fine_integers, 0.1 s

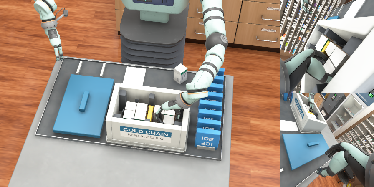R 454 -346 203, 0 0 -100, 90 43 0, 48, tips 13 9 104, 18 69 105, 3 69 105. L 647 139 96, 19 0 -98, 2 100 0, 48, tips 12 -9 105, 18 -69 105, 3 -69 105. Base. Camera 1768 199 1579, -64 -10 -76, -15 99 0
45389,-34637,20258,16803,26528,6,4758,1265,899,10442,1780,6922,10527,315,6913,10487,64677,13876,9641,304,29495,24,4782,1231,-852,10455,1827,-6891,10537,347,-6898,10532,0,0,0

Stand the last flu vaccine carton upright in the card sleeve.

45405,-34617,20256,16806,26532,8,4772,1252,918,10443,1784,6903,10526,313,6919,10483,64694,13891,10674,304,29494,24,5091,1231,-652,10455,1727,-7191,10537,347,-7198,10532,7,-18,-1
